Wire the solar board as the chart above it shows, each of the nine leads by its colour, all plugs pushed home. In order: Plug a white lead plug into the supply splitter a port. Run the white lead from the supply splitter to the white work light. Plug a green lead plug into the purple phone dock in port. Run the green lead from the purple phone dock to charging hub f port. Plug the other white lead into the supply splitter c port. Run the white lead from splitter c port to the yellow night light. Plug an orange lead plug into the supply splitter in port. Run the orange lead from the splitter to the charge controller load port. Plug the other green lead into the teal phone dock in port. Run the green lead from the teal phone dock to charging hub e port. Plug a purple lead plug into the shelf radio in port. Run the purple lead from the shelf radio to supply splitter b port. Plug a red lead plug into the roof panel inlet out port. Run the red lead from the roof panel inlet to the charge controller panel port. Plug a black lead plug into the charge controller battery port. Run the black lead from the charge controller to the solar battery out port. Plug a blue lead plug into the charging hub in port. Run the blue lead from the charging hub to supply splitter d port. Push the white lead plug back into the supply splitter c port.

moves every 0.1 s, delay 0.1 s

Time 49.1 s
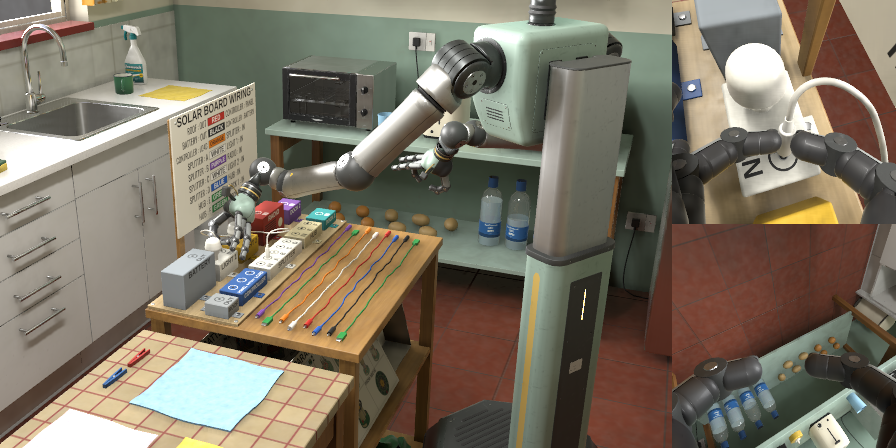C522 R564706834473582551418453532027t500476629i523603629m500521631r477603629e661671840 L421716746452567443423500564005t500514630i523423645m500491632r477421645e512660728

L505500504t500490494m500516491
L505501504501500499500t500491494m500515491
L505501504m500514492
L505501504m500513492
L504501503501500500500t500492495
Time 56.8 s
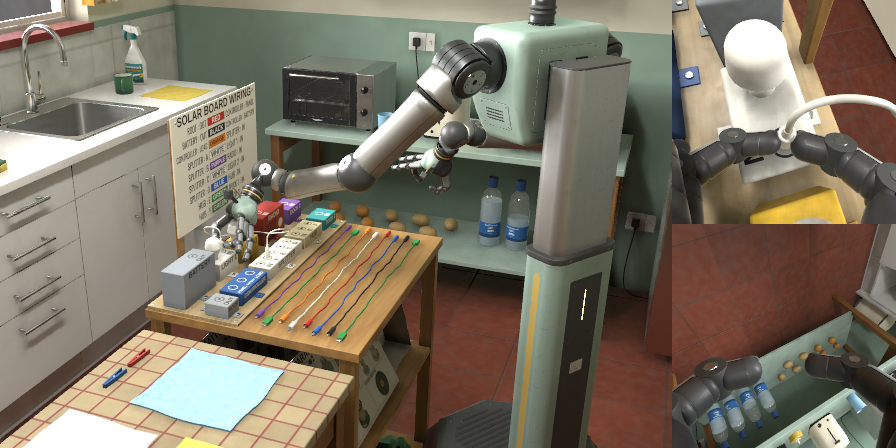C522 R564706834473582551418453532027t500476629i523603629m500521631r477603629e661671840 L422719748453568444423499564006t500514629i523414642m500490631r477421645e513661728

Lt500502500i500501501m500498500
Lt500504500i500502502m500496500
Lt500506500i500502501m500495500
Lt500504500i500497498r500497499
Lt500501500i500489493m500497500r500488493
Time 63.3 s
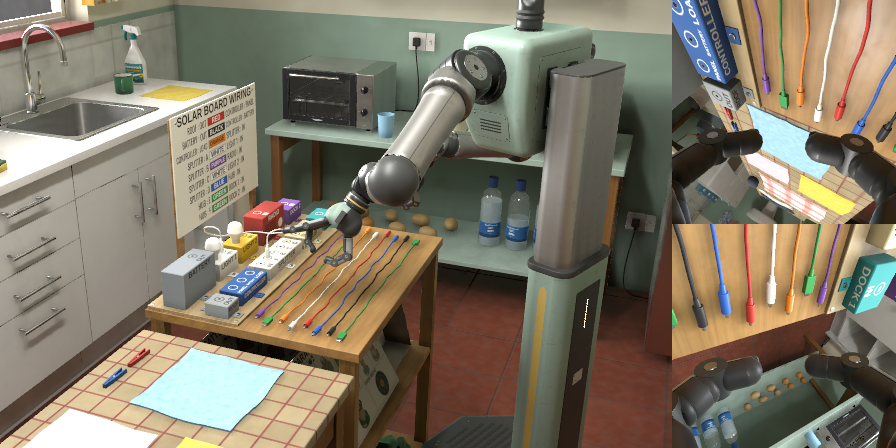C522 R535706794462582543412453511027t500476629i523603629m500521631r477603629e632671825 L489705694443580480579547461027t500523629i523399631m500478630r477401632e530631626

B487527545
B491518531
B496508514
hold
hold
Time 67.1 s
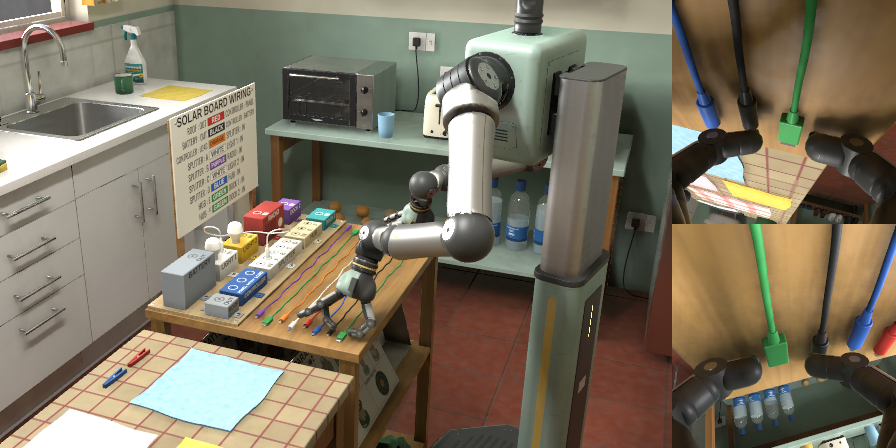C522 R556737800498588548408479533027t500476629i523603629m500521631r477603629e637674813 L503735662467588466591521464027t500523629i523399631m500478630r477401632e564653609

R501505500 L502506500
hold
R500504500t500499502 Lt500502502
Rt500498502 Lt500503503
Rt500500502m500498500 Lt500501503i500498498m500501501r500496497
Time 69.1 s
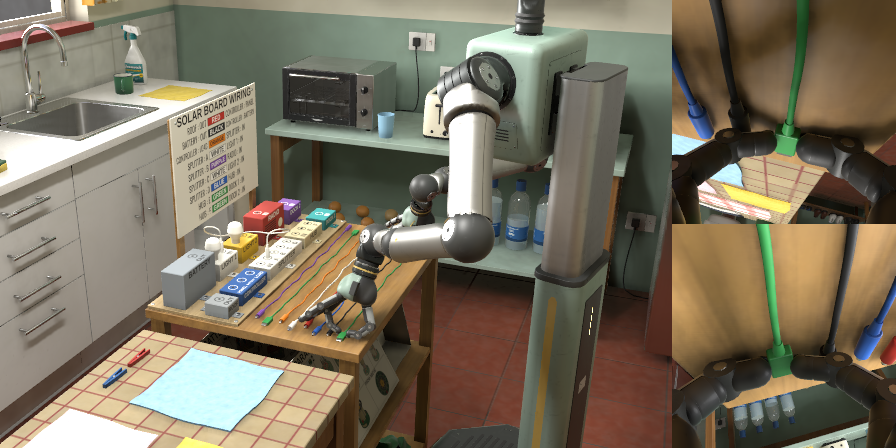C522 R556738799498588547408480533011t500483628i523596635m500512630r477596635e637675812 L503737662466588466591521464012t500517627i523402634m500488630r477404635e564653609

R500497501t500502500i500494504r500498502 L500498499i500504503r500502501
R501495501 L501496499
R501494501m500497499r500499500 L501494499t500497499m500503499
R502492500r500500499 L501491500m500502500r500496497
R502489500i500500499 L501489500r500494496
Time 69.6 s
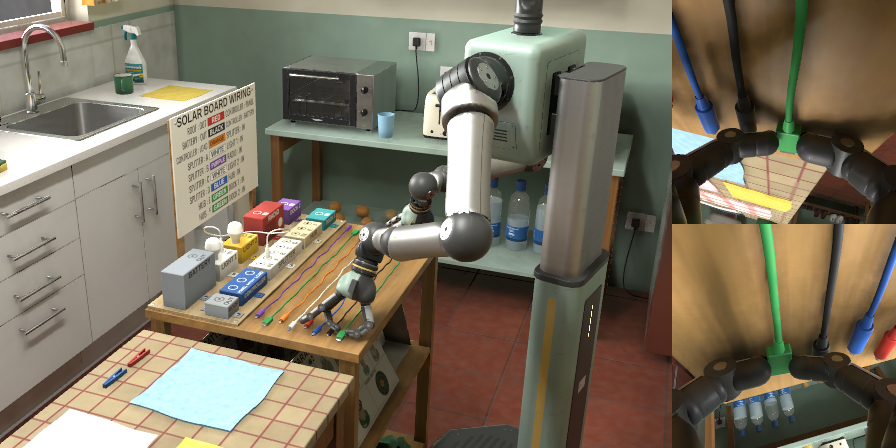C522 R556736800497588548408479533011t500482628i523589640m500511630r477591638e637675813 L503735662466588466591521464011t500517628i523406637m500489630r477412640e564652609

R501487500i500501499r500499500 L501487500t500498499r500493495
R501486500 L501486500m500504499
R501491500i500502499m500497499r500500501 L501491500
L501496500
Li500499499
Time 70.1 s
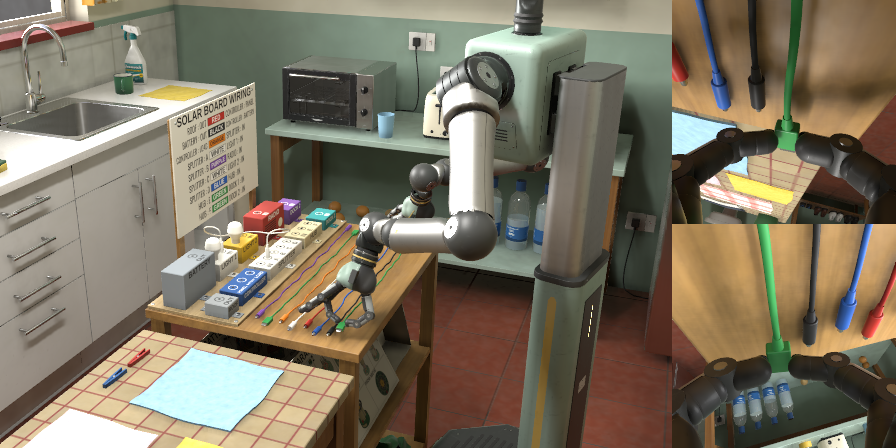C522 R556730800497588548408479533010t500483629i523589639m500510630r477590638e638675812 L503729662466588466591521464010t500516628i523407637m500489631r477407637e565651608

Rr500500499
Rr500502498
Rr500501499 Li500501501r500497498
hold
L501500500
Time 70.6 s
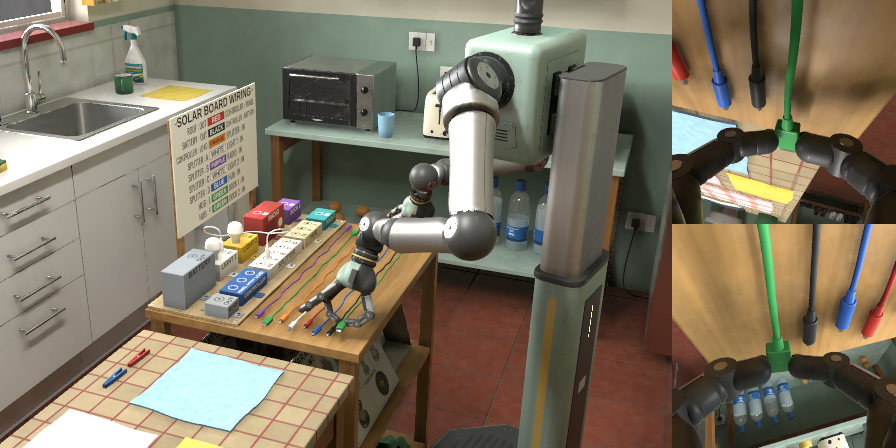C522 R556730800497588548408479533010t500483629i523590638m500510631r477592637e638675812 L503729662466588466591521464010t500517628i523406636m500489632r477407637e565651608

Li500499499
Li500497498
hold
Li500500499
R494498502501502499500t500504499m500494497r500498501 L495496502499500500500t500496498i500501500m500506496
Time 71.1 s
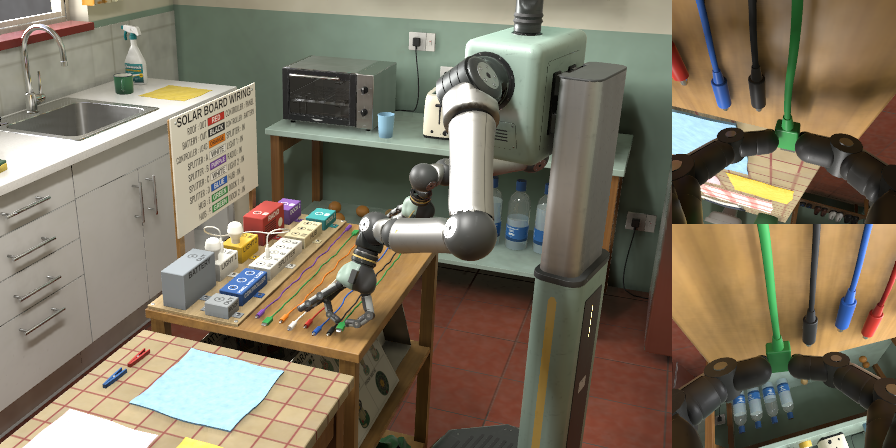C522 R556730800497588548408479533010t500483629i523590638m500510631r477592638e638675812 L503729662466588466591521464010t500517628i523405635m500489632r477404635e565651608

R480496506502504497500t500506498i500496502m500491495r500495503 L485491506498501500500t500494498i500503502m500509495r500502502
R467495511503505495500i500493504r500493504 L475489511498502500500i500507504m500510494r500504503
R458494514503505495500t500507497i500493504m500490495r500493504 L468489515497503500500t500493497r500505504
R455493516503504496500i500493504r500493504 L465489516496502500500i500507504r500504503
R456492517502502497500t500508496i500494503m500489494r500493503 L464490516496502499500i500507504
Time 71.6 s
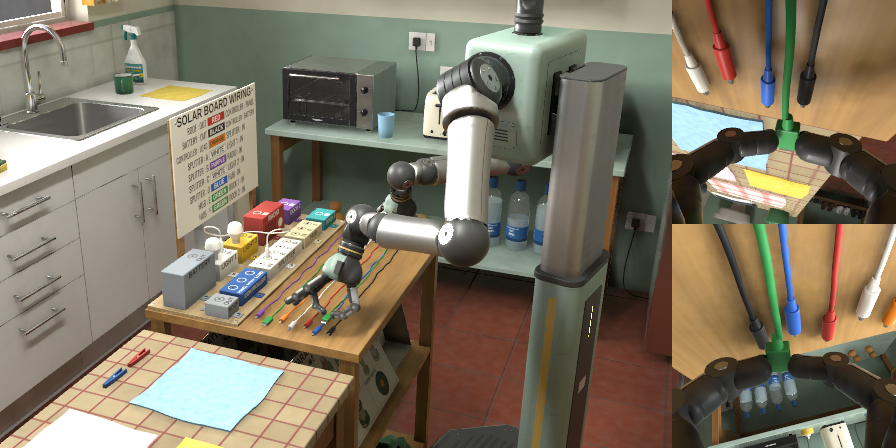C522 R543728804506586551409484539010t500483629i523585641m500510631r477586641e623676807 L492725666465587464590520461010t500516629i523411639m500489631r477408638e562658614

R457491517501501498500t500509495m500487492r500495503 L464492517497503498500
R457490517500501498500t500510494i500497501m500485491r500496502 L464492517498503498500i500506503r500501501
R456489516499499498500t500511493i500498501m500483489 L464493517498503498500i500506503
R456488514498498499500t500512493m500482488 L464495517499503497500
R455487512497497499500t500514491m500480486 L463495517499504496500
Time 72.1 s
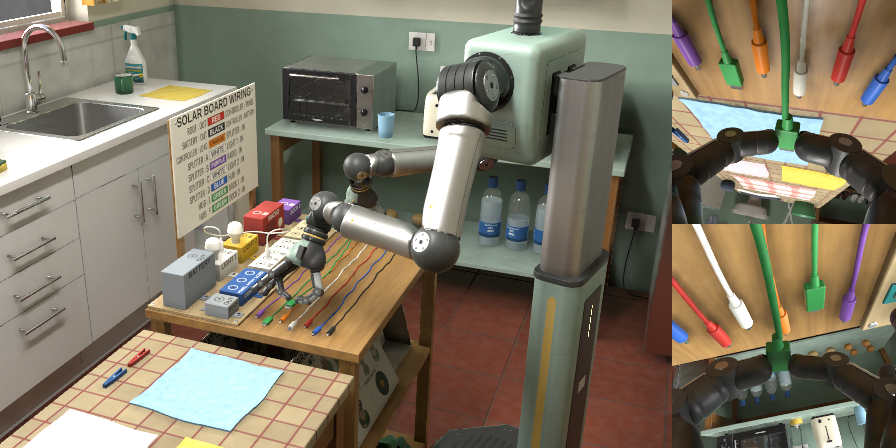C522 R518724813513585552409489541009t500483630i523579645m500510631r477578645e599670802 L472721675467586460589514456010t500516629i523420644m500489631r477411640e550668630

R457488509496495499500 L463496517500504496500
R459490506495492499500 L464497517501505496500
R461492502494490499500 L464497517501506495500
R469497499495490500500 L469497515501505495500t500492495m500512493
R479503498496490500500 L475498512502504497500t500491495m500514492
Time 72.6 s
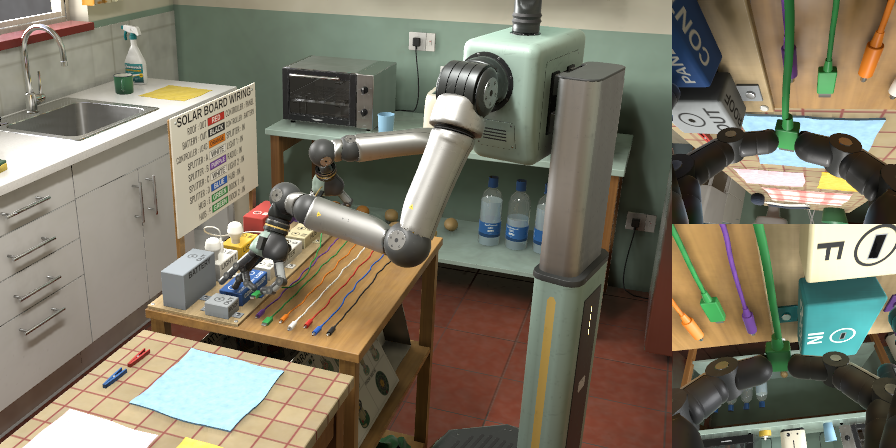C522 R494719817511588546405495531009t500483630i523578645m500510631r477578645e577656796 L451720684472588462586506449010t500516629i523422645m500489631r477411640e538674649

R489504499497493500500 L485499507502503498500t500492495m500513493
R498501500499497501500 L496498502t500493496m500510495r500501500
Rt500510494i500499500m500485491r500499500 L501498501500501501500
Rt500507496i500498501m500490495 Lr500501501
Ri500499500 Lr500505502
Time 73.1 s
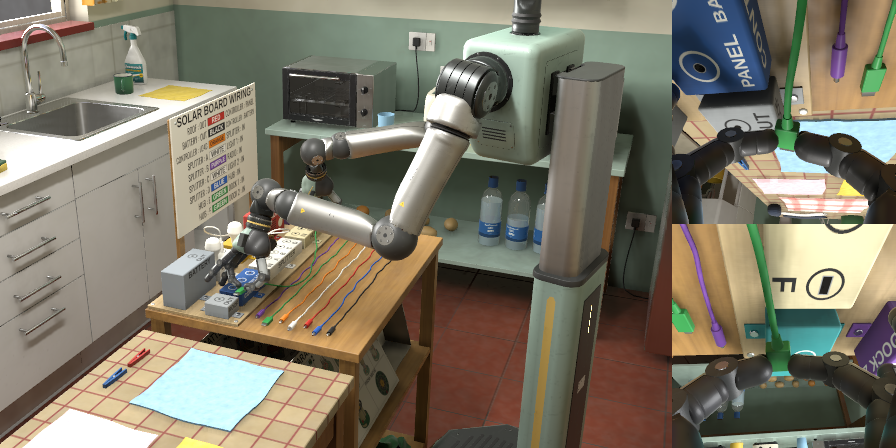C522 R487720817507590543402497522009t500483630i523578645m500510631r477578645e572652794 L443720687474590465583503445010t500516629i523422645m500489632r477412641e533674656

hold
R501500500 L501500500r500503501
R500503500497500500500 L497502501499497499500r500504502
R500506500495501499500 L493504502498494499500r500505502
R500508500494501499500 L490504504498493499500
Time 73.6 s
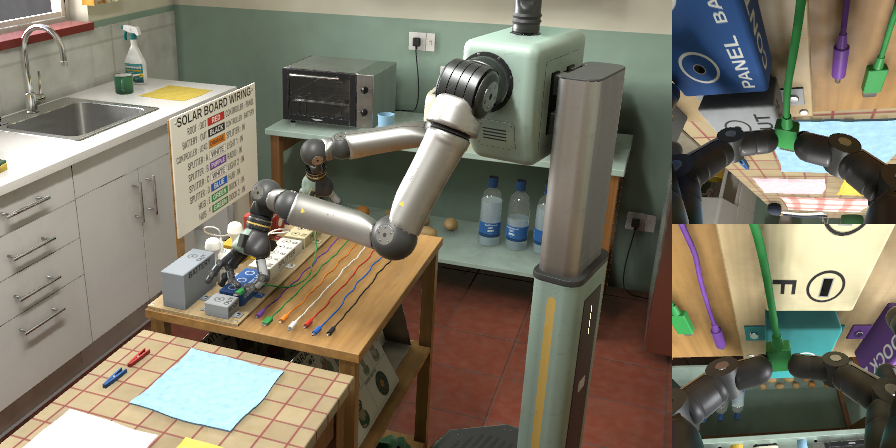C522 R487721817507591542402497522009t500483630i523577645m500510631r477577645e572651794 L442721687474590464584503446010t500516629i523422645m500489632r477417643e532673657

R501508500494501500500 L491505503498493499500
R501508500496500500500 L495505502
R502506500t500505497i500501500m500492496 L500505500499499500500t500495497m500508495
R503502500t500502499i500501500m500497499 L502503499t500498499m500503499
R503501500t500499500i500499500m500501500 Lt500501500m500499500
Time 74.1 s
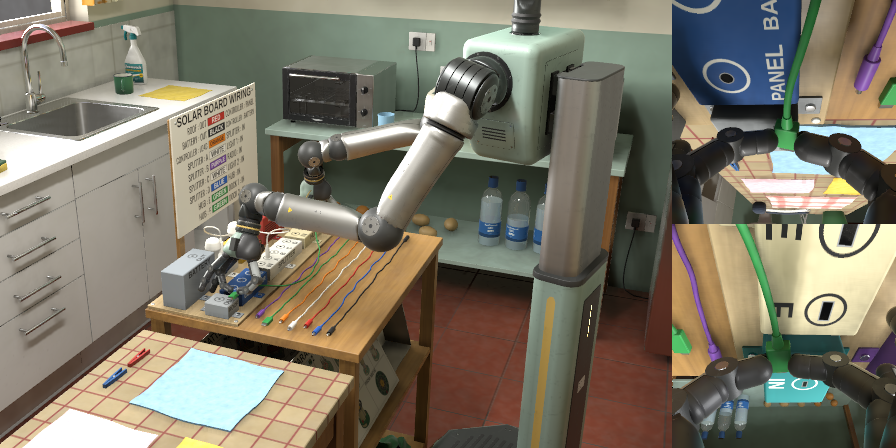C522 R486726817508594534403500523009t500483630i523577645m500510631r477577645e569648792 L438724688479589459589500454010t500516629i523422645m500489632r477422645e526671661

Ri500499500
Rt500498500m500501500 Lt500502500m500498500
Rm500502500 L501500501t500502500
Rt500497500i500504499m500503500r500503499 Lt500503500m500497500
Rm500504500
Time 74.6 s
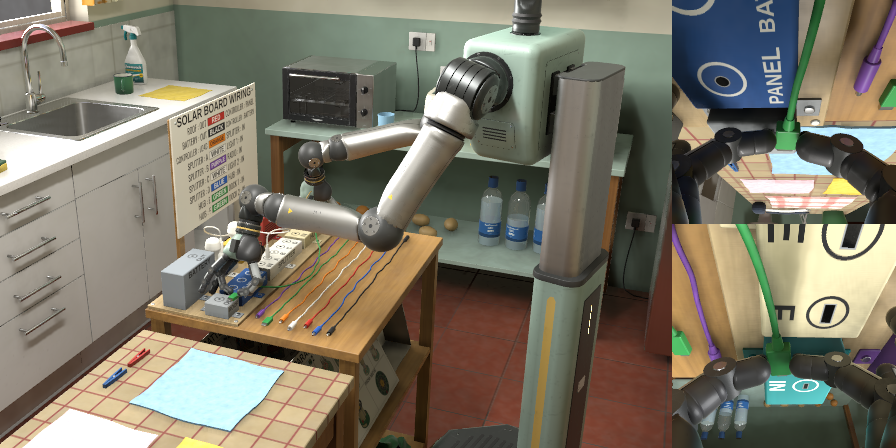C522 R486726817508594534403500523012t500482629i523576645m500511631r477577645e569648792 L438725688479589459589500454013t500517629i523422645m500487632r477422645e526671661

Rm500502500 Li500497499m500498500r500497499
Rt500501500i500510495m500502500r500510494 Lt500499500i500487493m500498499r500486493
R502499500t500503500i500514492r500514492 L501499500501500500500i500486492m500499499r500483491
R502502500500499501500i500516489r500514492 L502499502503503499500i500486492r500484490
R502505499499498502500i500510492r500511493 L504500504506506497500i500487491r500489492
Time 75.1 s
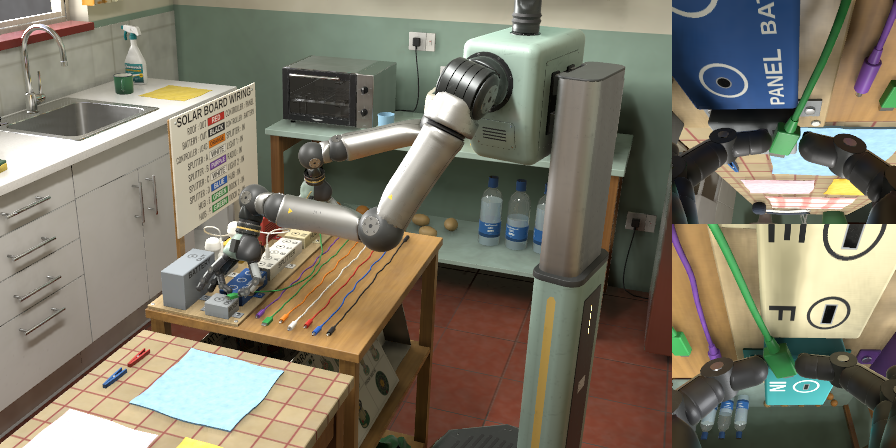C522 R486726817508594534403500523016t500481629i523588641m500515631r477586640e569648792 L438725688479589460589500454017t500519629i523413640m500484631r477411640e526671661

R503505500t500502500i500507494r500505497 L505501504508507497500i500490492r500493494
R502503500i500504497m500499500r500509493 L504501504507506497500r500495496
R501502500m500499499r500510492 L503503503504504498500i500497498r500497498
Rm500498499r500510491 L502505503i500498498r500496497
Rr500511491 L501503502i500497498
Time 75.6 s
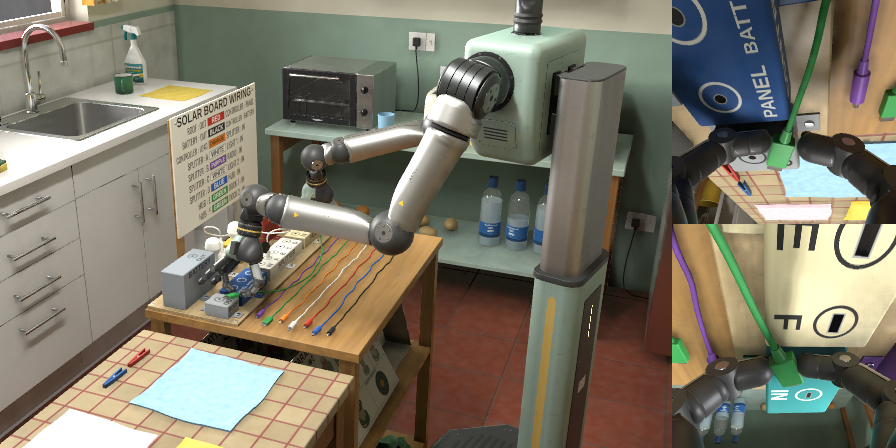C522 R487728816506594534402499522015t500484628i523599632m500516631r477593637e570649792 L440726690480594472584501445016t500518629i523402634m500484631r477401632e532674665

Ri500503497r500512490 Lt500499500i500497498
Rt500501500i500501499m500495498r500508494 L501500502500500500500
Rt500503499i500496503m500492496r500501499 Lr500496496
R499501500500498501500i500494504m500491496 L501500502500501500500
R499500500500493501500t500503499i500494505r500499501 L502500502498507497500
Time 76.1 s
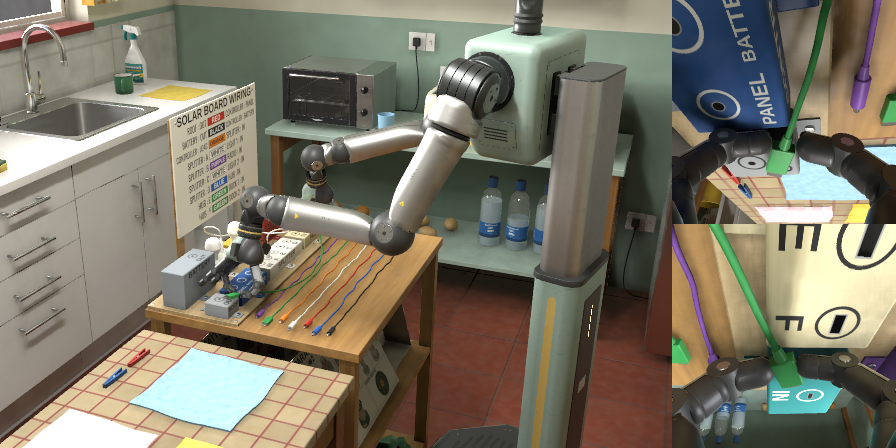C522 R487728816506594534402499522013t500484628i523599631m500515630r477593637e570649792 L440727690480594472584502445015t500517628i523399631m500484630r477401632e532675665

R501500500500487500500i500493505m500494497r500499500 L503500501496512494500r500495495
R502500500500484500500t500502500i500493504m500495498 L503501502496509496500r500494494
R502500500500485500500i500493504m500496498 L503501502498504498500
R502501500500491500500t500501501i500495503m500497499r500496502 Lm500499502r500493493
Rt500500501i500498502m500498499
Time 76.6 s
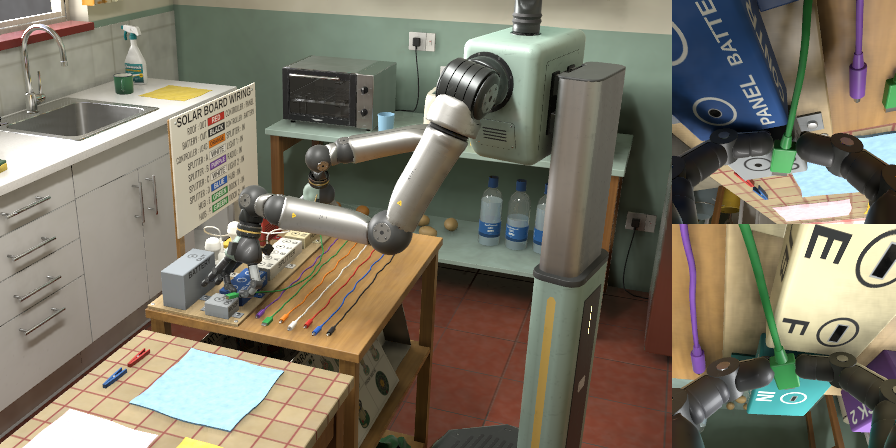C522 R486728816498594535400498500012t500484628i523589639m500514630r477590639e575654795 L440727690482594471576495436014t500517629i523399630m500485629r477402633e531674665

Ri500500501r500499501 Lr500493493
Rt500501500i500504498m500497498r500504498 Lt500499500i500499499m500500501
Rt500505498m500490495 Lt500495500m500504501r500495496
Rt500509495i500500499m500483490r500499500 Lr500496496
R502501500500499500500t500512494i500495503m500480487 Lm500504501
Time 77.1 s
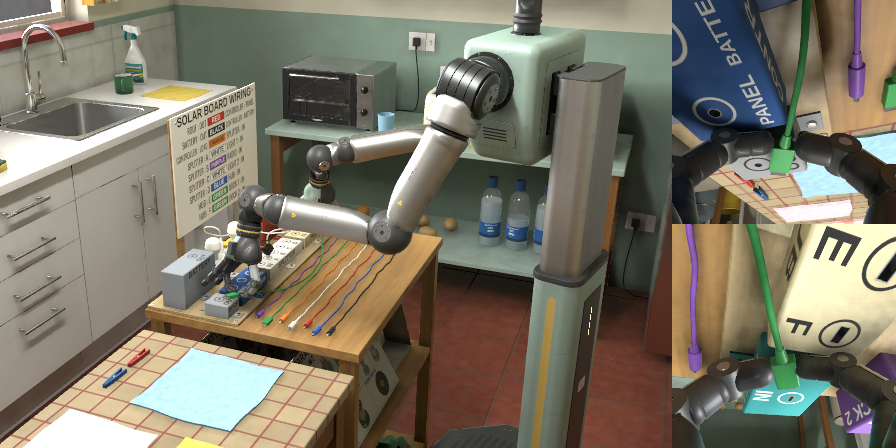C522 R486728816498594535400498498011t500485627i523590639m500514630r477591639e575654796 L440726690482594471576495436011t500515629i523398630m500487630r477401632e531674665

Ri500493504m500481488r500496503 Lt500499499m500503499r500497497
Rm500480488r500493504 Lt500494495i500504504m500510494r500501501
Ri500494503 Lt500489492i500506505m500518489r500505504
Ri500494503r500498501 Lt500487491i500506505m500520487r500506505
Rr500498501 Lt500486491i500506505r500506505
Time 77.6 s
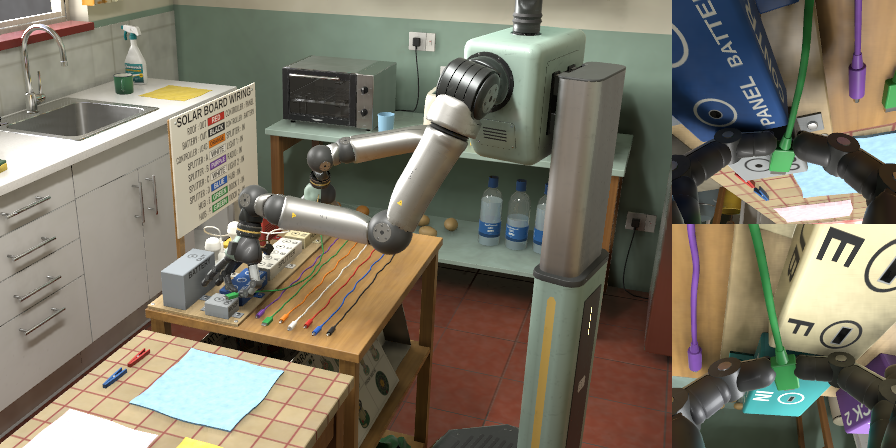C522 R486728816497594535400498498010t500485627i523582643m500513629r477582644e575654796 L440726691482594471576495435010t500515629i523402633m500488630r477403634e531674665

R502499501 L503500501i500506505r500507505
R502496501 L503497501i500507505r500507504
R502490501 L503491501r500506504
R502484500 L503484501r500507504
R502479500 L502478500t500487491i500504503m500518489r500507504
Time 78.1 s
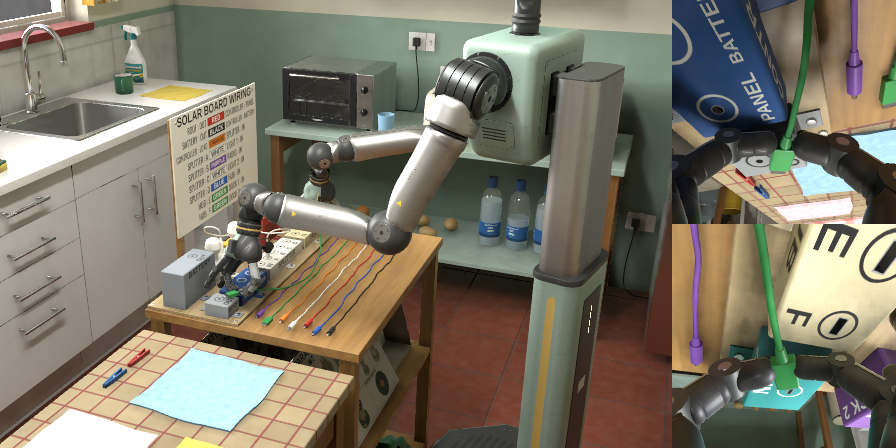C522 R486726816497594535400498497010t500486627i523579645m500513630r477581644e576655796 L440724691482594471576494435010t500515630i523410639m500488630r477412640e531674665

R503477500 L501477500t500491494i500506503m500513493
R502485501 L501485500t500493496i500505503m500509496r500504502
R501495501 L501495500t500493495i500501501r500503501
Li500502501
Li500501500r500502501
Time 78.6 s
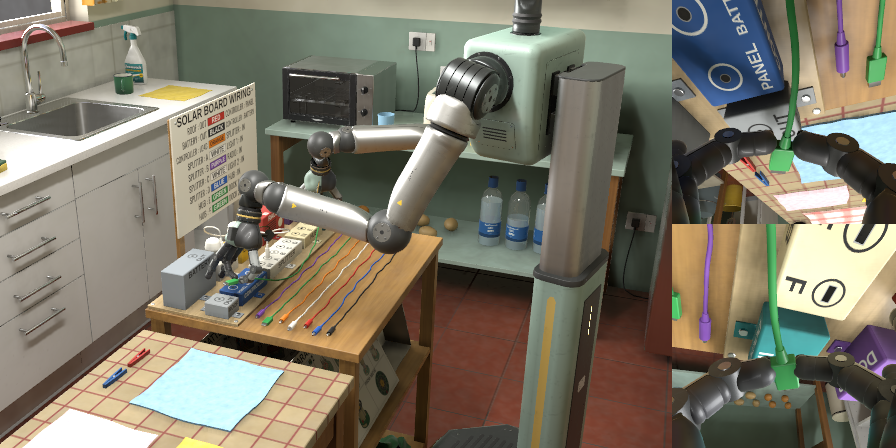C522 R486719816497594534400498497010t500486627i523579645m500513630r477581644e577656797 L440717691482594471576494435010t500515629i523415642m500488630r477420644e530674666

R502499500 Li500499499m500510495r500502501
Li500501500
R503499500 L502498501i500503501m500510494
L502498501
R502499500 Li500504502
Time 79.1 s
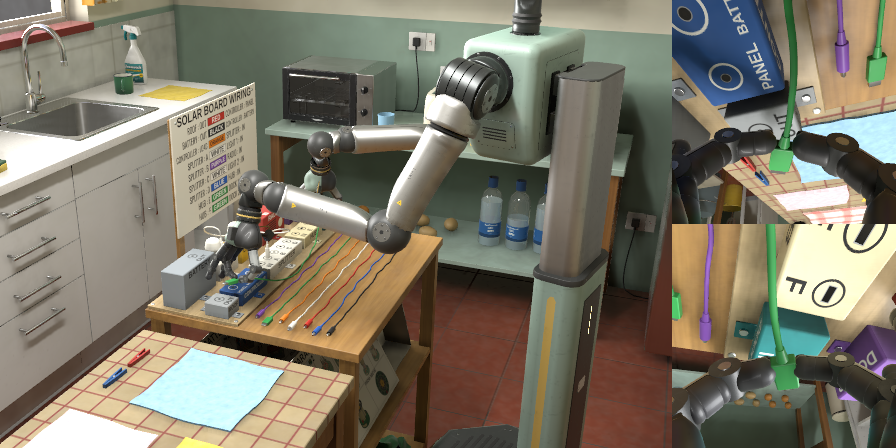C522 R486719816497594535400498497010t500486627i523579645m500513630r477581644e577656797 L440717691482594471576494435010t500515629i523418643m500487631r477422645e530674666

hold
hold
R502484500 L501484500
R503471500499501501500 L503471501501499501500
R506475497498504504500 L510470504504497502500
R511489494497508507500 L519477508507494503500t500493496i500501500m500511494
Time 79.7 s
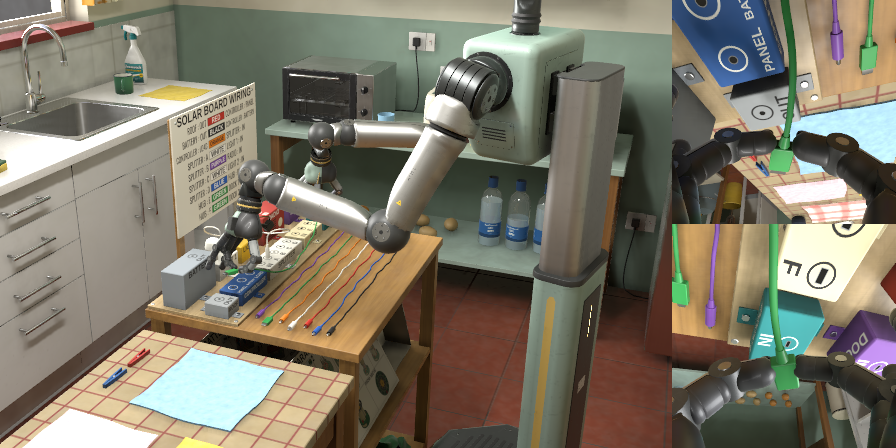C522 R486711816496594534400497499010t500486627i523579645m500513630r477581644e578657797 L441709691481594472577496436010t500515629i523421645m500487631r477422645e530674666

R512498493495511509500 L523483512509491504500m500511493
R511503493494512510500 L524490515510490505500t500492495m500513492
R510507494495513511500 L523493517510489506500i500501500m500512493
R509508495495514511500 L522494518510488507500t500494496m500510494
R508507496494513511500 L520496518511489506500
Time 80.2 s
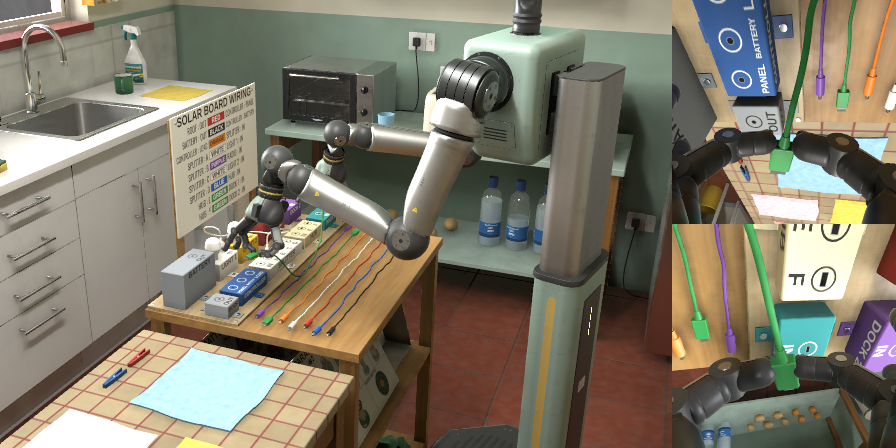C522 R491712812485595527404479521010t500486627i523579645m500513630r477581644e588666795 L452703699476596486586514451010t500515629i523423645m500487631r477422645e541679668

R508507497494513511500 L520497519511489506500
R508507497495513511500 L519497519511489506500i500499500
R508506497495513511500 L518497518511489506500
R508506499494513511500 L517498518511489505500
R508505499494513511500 L517499519512489505500
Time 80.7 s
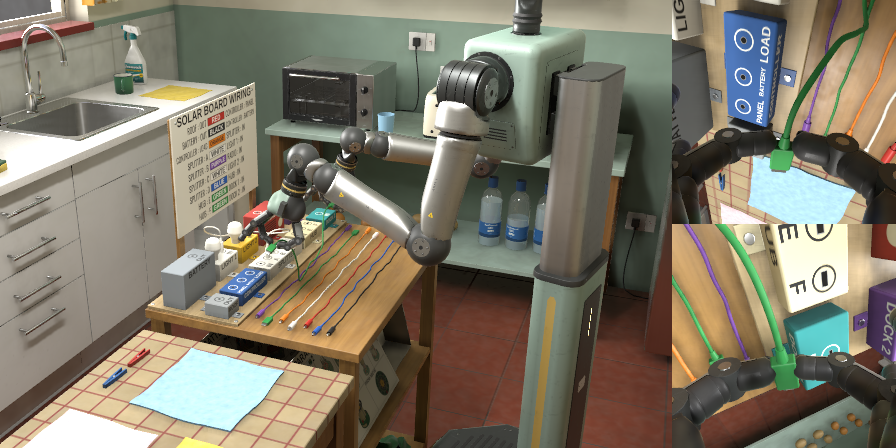C522 R495716810472593522419465547010t500486627i523579645m500513630r477581644e600673793 L462701709466594500591533475010t500515629i523422645m500487631r477422645e552682667

R508504500494513510500 L516499518512489505500
R509504500494513510500e519507500 L516499518512490504500
R509503501494513511500e521507501 L516499518512490504500
R509502501495513511500e521507498 L516499518512489504500
R510501502494513510500e520507495 L515499517512489503500
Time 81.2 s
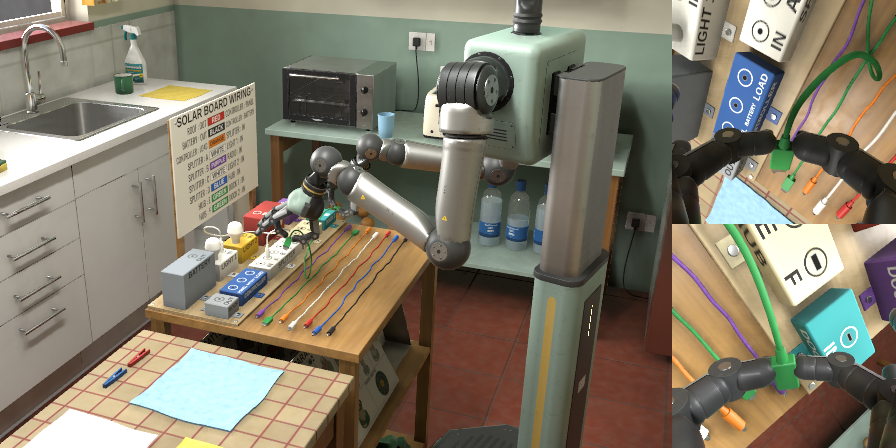C522 R499718810459589520442457569010t500486627i523579645m500513630r477581644e611678792 L470701720457589514590543503010t500515629i523422645m500487631r477422645e563683665

R510501502494512510500e520506495 L514499516512490503500
R511500503494513511500 L514500517513490503500
R511498503494513511500 L514500517512490502500
R512498504494513511500 L514500517512490502500
R512497505494512511500 L513500517513489502500
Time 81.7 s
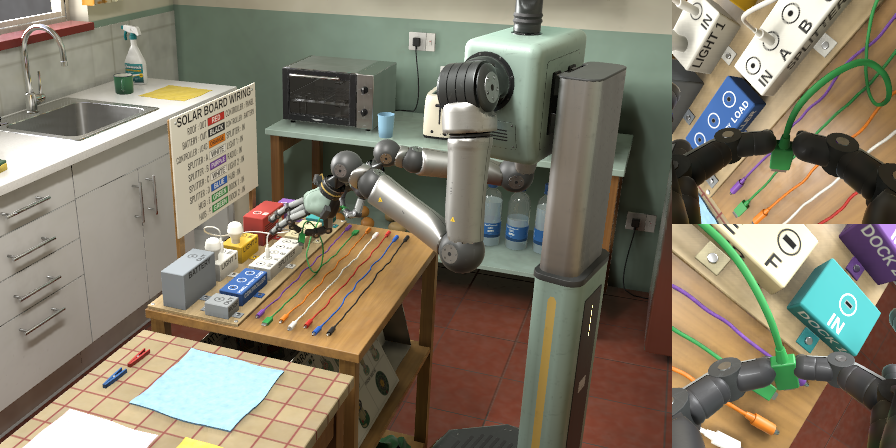C522 R503718812446582522470458585010t500485627i523578645m500513630r477581644e623681789 L477701730449583525585543531010t500515629i523422645m500487631r477422645e570683660

R513496504494512510500 L513500516513489502500
R513496504494513511500 L513501517513490502500
R514495506494513511500 L513501517513490502500
R515493506494512511500 L514500517513490501500e503500499
R515492506494512512500 L514500516513490501500t500494497m500511494e509501504
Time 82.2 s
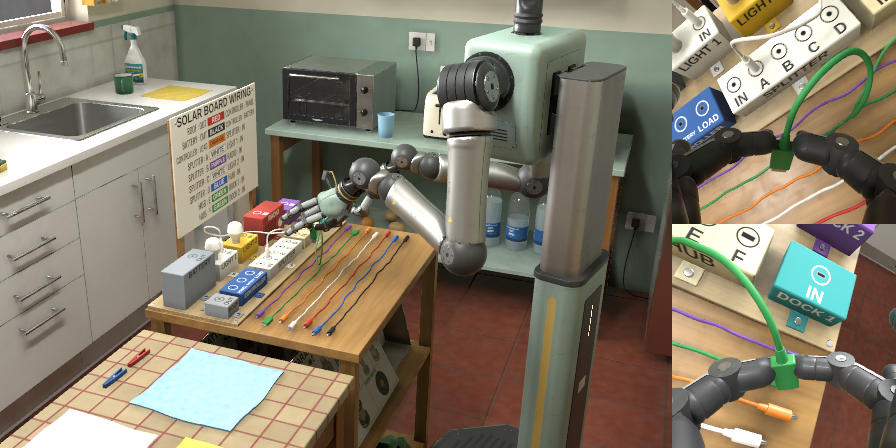C522 R509716814437574526496464593010t500485627i523578645m500513630r477581644e635684782 L483702738442575533576535554010t500515629i523422645m500487631r477422645e570681653

R515492506494512512500 L513501516513490501500e517502509
R516490507494512511500 L513501515513490501500e520501511
R518489507493512511500 L513500516514490501500
R518488507493512512500 L512500515513491502500
R519487506494512512500 L512501514513491502500m500510494
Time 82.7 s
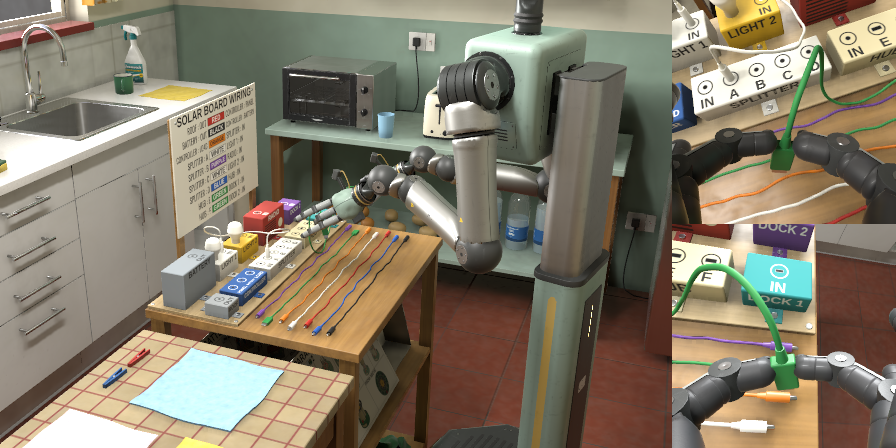C522 R517711818429563532524479595010t500485627i523578645m500513630r477581644e645684773 L490702747434565539563520575010t500515630i523422645m500488631r477422645e579682657

R519487506494511511500e518497485 L512501514514491502500
R519486507494511511500e518496486 L511501513514491503500
R517488506495509510500e514496487 L509501510511493503500
R513491504496506507500 L507501506508496502500
R507495501498503503500 L504499503504498501500
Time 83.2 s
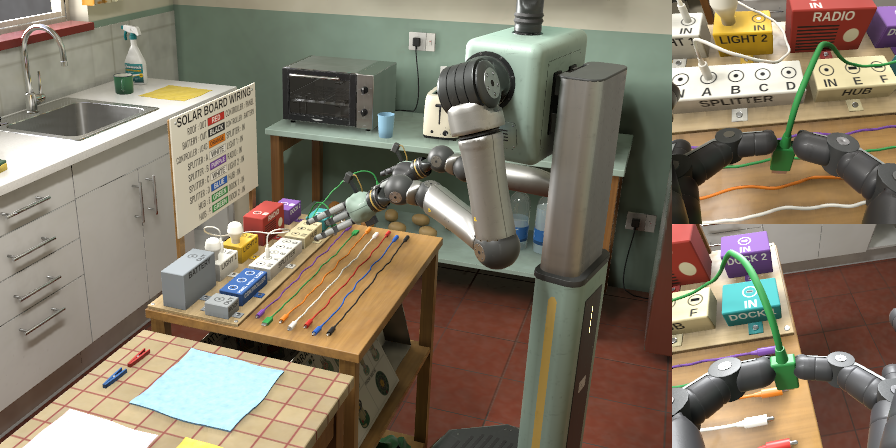C522 R528704822424551541546498589010t500485627i523578645m500513630r477581644e655682764 L495703755425551542549501587010t500515630i523422645m500488631r477422645e589681661

L501499501
hold
hold
hold
hold
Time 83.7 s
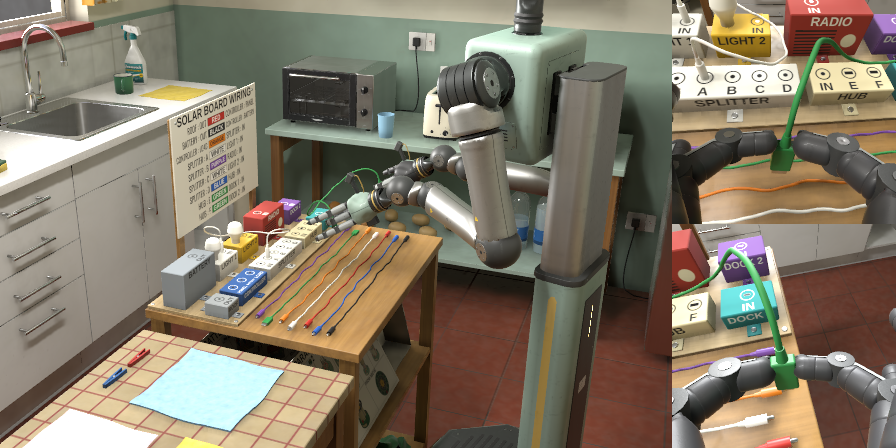C522 R529703822424550541548500588010t500485627i523578645m500513630r477581644e656681762 L496703756424550542548500588010t500515630i523422645m500488631r477422645e590681662

R500499499t500512493i500499500m500481489r500498500 L500500498
hold
hold
Rr500498501
hold
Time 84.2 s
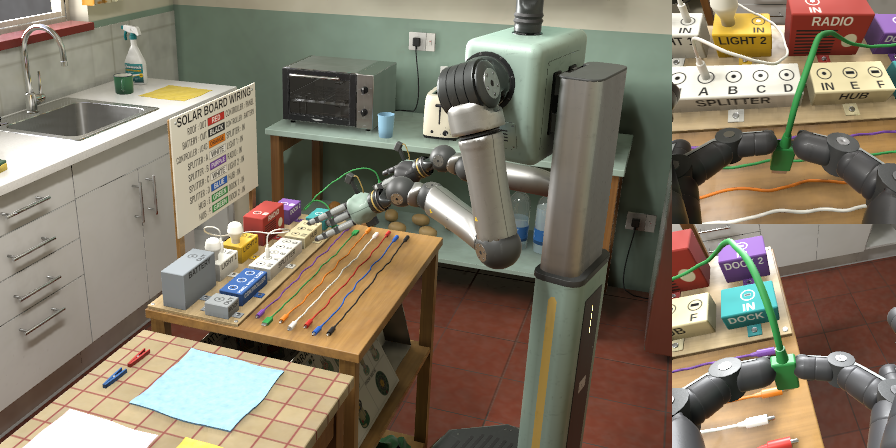C522 R528703822424550541548500588010t500486627i523577645m500513630r477579644e656681762 L495703755424550542548500588010t500515630i523422645m500488631r477422645e589681661

hold
hold
hold
hold
B500499501
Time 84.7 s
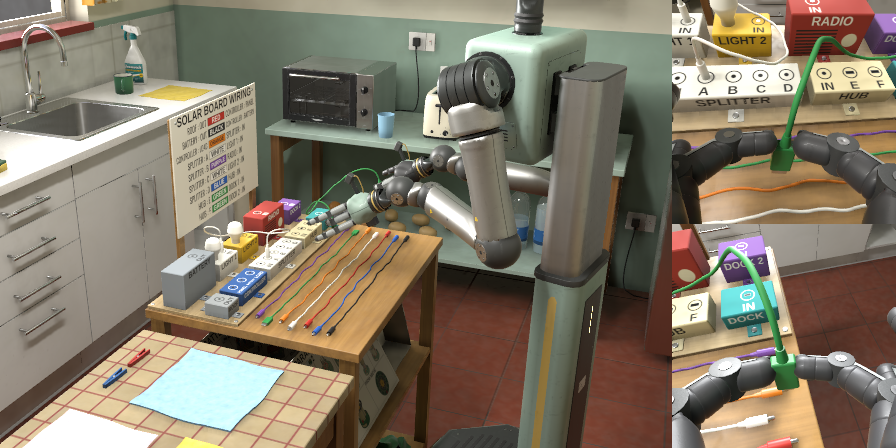C522 R529703822424550541548500588010t500486627i523577645m500513630r477577645e656681762 L495703755424550542548500588010t500515630i523422645m500488631r477422645e590681661

B502490506
B504476515
B507461525
B509451531
B510447533
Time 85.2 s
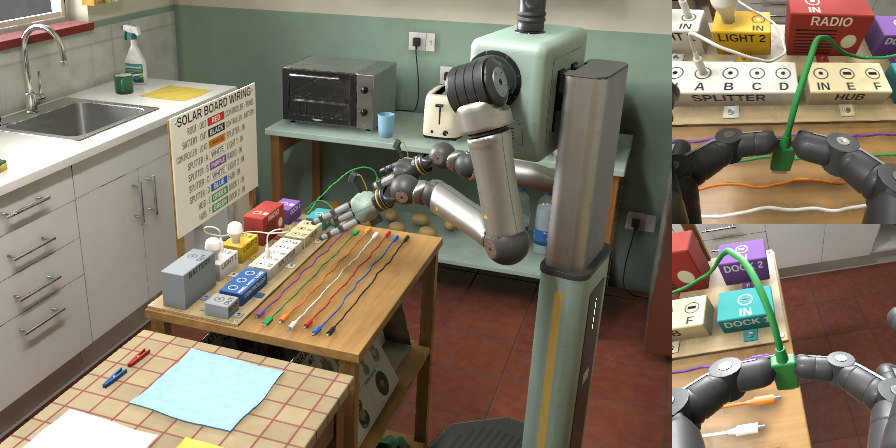C522 R527703828422550537543500590010t500486627i523577645m500513630r477577645e658681773 L498703759422550538543499590010t500515630i523422645m500488631r477422645e596681669

B509449532
R498499496 B508456529
B506469521
L499500495 B503483511
hold
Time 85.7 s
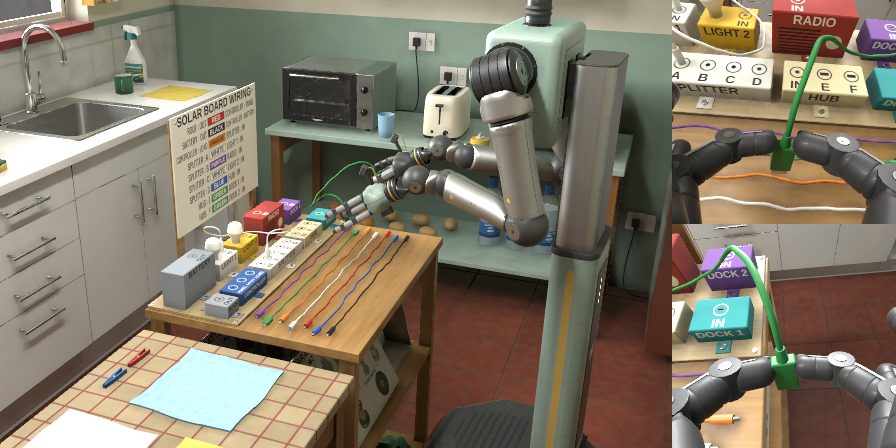C522 R526703841418550528533500594010t500486627i523577645m500513630r477577645e660682800 L504703770418550529534500594010t500515630i523422645m500488631r477422645e611681690

hold
hold
hold
hold
hold
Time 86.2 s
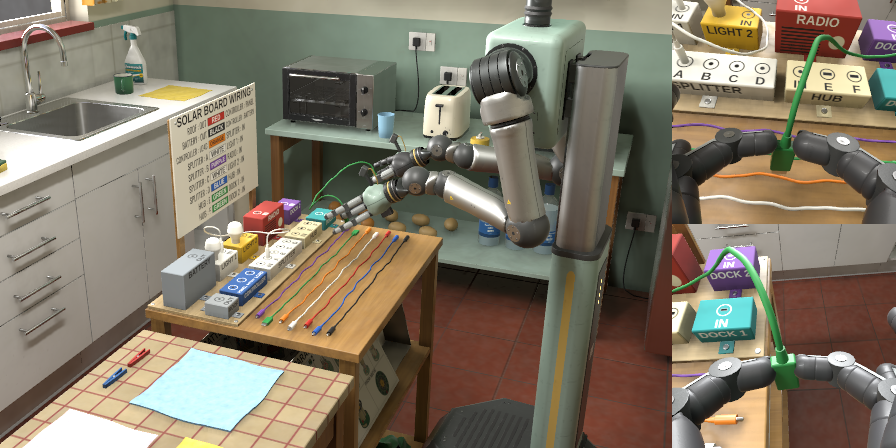C522 R526703840418550529533500594010t500486627i523577645m500513630r477577645e661681801 L503703769418550529534500594010t500515630i523422645m500488631r477422645e612681691

hold
hold
hold
hold
L500499501
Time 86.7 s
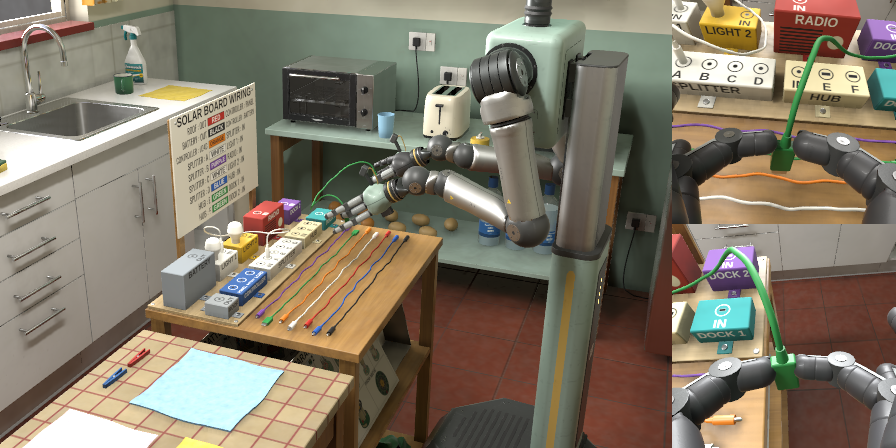C522 R526703840418550529533500594010t500486627i523577645m500513630r477577645e661681802 L504703769418550529534500594010t500515630i523422645m500488631r477422645e612681691

L497498504503503499500
L494496507505506498500
L489495510506507497500t500492495
L486495515506508495500t500493495
L481495523504507492500t500492495
